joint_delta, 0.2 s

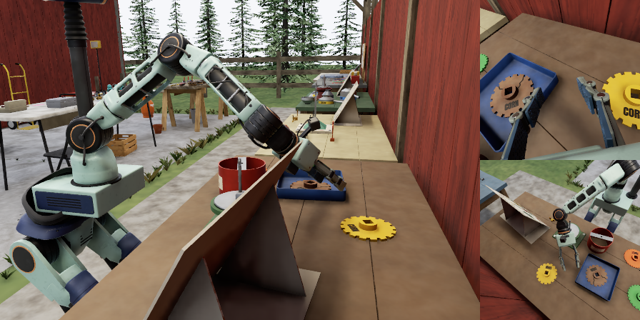R joints -13 49 -40 85 91 66 68, 727 41 85, 51 58 -63, 75 -66 0, 66. Torso joints 224. Base. Camera 762 -947 417, -26 93 -27, 96 27 -2

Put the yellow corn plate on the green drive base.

R528532486461532483530500 B500500500
